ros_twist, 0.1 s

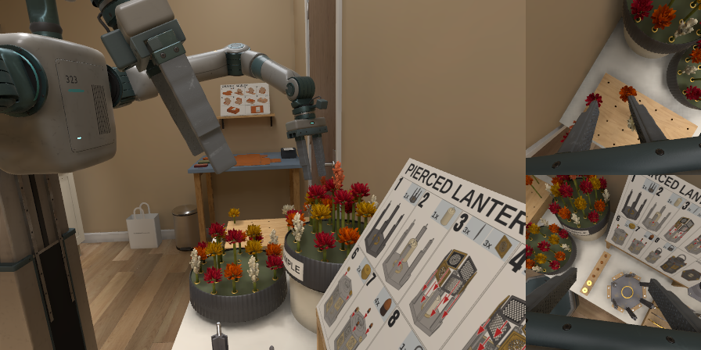R 515 -391 417, 34 16 -93, 43 -90 0, 128. L 694 170 250, 14 -16 -98, -73 -68 0, 53. Base. Camera 613 -780 475, -8 97 -23, 100 7 -5

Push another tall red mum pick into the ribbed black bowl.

right_twist: {linear: {x: 0.000, y: 0.000, z: 0.000}, angular: {x: 0.00, y: 0.00, z: 0.00}}
right_gripper: {position: 0.128}
left_twist: {linear: {x: 0.082, y: 0.069, z: 0.000}, angular: {x: 0.00, y: 0.00, z: 0.00}}
left_gripper: {position: 0.053}
cmd_vel: {linear: {x: 0.000, y: 0.000}, angular: {z: 0.00}}
